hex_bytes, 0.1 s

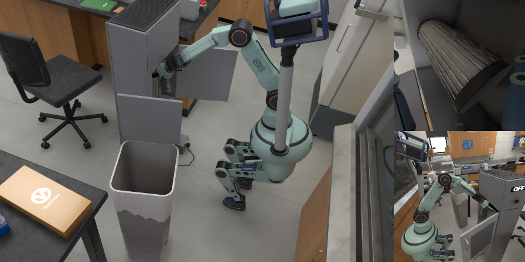R -131 1058 1443, -49 76 42, -59 -65 49, 142, tips 0 -109 127, 95 55 130, -94 54 130. Camera 1869, 7 71 70, 100 -10 0

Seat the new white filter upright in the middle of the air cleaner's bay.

8007C67DF800800800000800800800800800800800800800
